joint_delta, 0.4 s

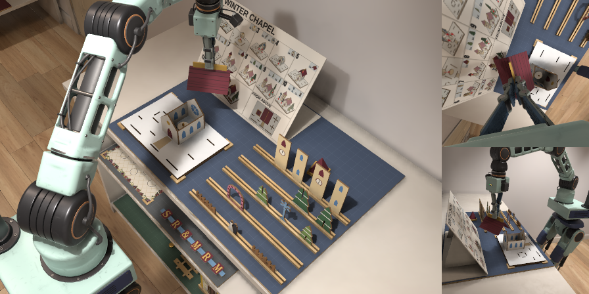R joints -29 49 -11 57 8 75 72, 618 257 1044, 0 0 -100, -79 -61 0, 3. Torso joints 399. Base. Camera -45 -543 1914, 42 48 -77, 75 -66 0

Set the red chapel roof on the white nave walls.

R497426534630469445346497 B500500500
